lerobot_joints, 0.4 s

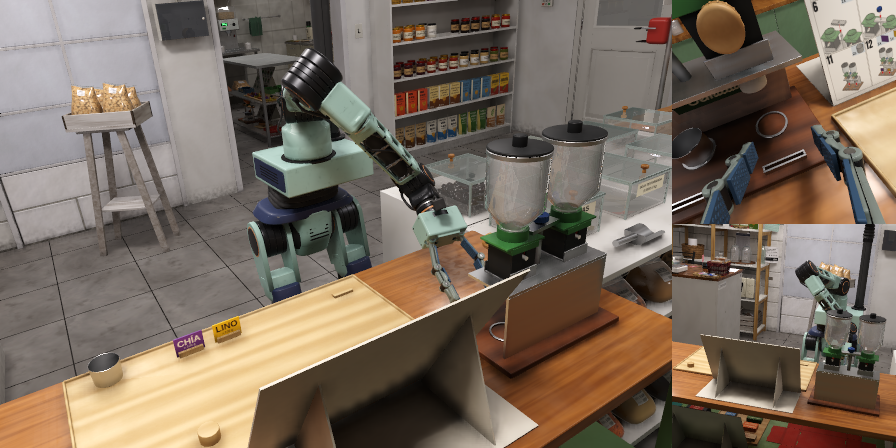R joints 27 70 46 126 26 -74 -43, 591 55 74, 80 -16 -58, -19 -98 0, 74. Torso joints 439. Base. Camera 1256 -618 647, -80 45 -41, 52 85 -8
{"j1.pos": 27.4, "j2.pos": 69.6, "j3.pos": 45.8, "j4.pos": 125.7, "j5.pos": 26.4, "j6.pos": -73.5, "j7.pos": -43.5, "grip.pos": 54, "t1.pos": 439.0, "forward.pos": 0.0, "left.pos": 0.0, "turn_left.pos": 0.0}

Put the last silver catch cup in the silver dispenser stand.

{"j1.pos": 39.9, "j2.pos": 65.6, "j3.pos": 41.9, "j4.pos": 131.1, "j5.pos": 22.0, "j6.pos": -71.9, "j7.pos": -39.5, "grip.pos": 54, "t1.pos": 437.6, "forward.pos": 0.0, "left.pos": 0.1, "turn_left.pos": 0.0}
